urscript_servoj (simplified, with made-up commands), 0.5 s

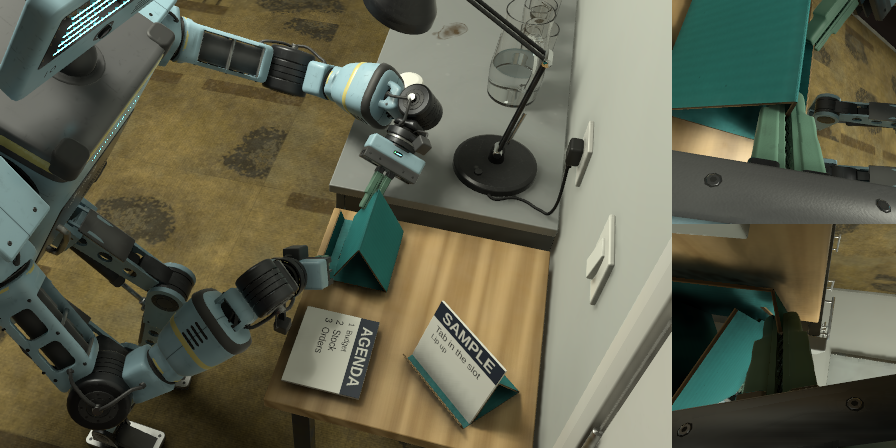R joints 59 14 -32 106 59 -73 -56, 514 14 796, 21 79 -58, -94 0 -33, 2. L joints 87 29 -43 68 -73 94 -47, 570 137 839, -28 -79 -55, -90 1 44, 2. Torso joints 335. Base. Camera 740 -749 1807, -17 64 -75, 97 26 1
right: servoj([1.0313, 0.2523, -0.5590, 1.8481, 1.0284, -1.2703, -0.9707])
right: rq_move(251)
left: servoj([1.5223, 0.4996, -0.7468, 1.1801, -1.2693, 1.6426, -0.8240])
left: rq_move(250)
set_torso([0.335])
set_base([0.000, 0.000, 0.0000])

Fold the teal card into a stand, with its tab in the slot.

right: servoj([1.0174, 0.2548, -0.5619, 1.8538, 1.0218, -1.2570, -0.9801])
right: rq_move(255)
left: servoj([1.4972, 0.5166, -0.7472, 1.2253, -1.2881, 1.6144, -0.8330])
left: rq_move(255)
set_base([0.000, 0.000, 0.0001])
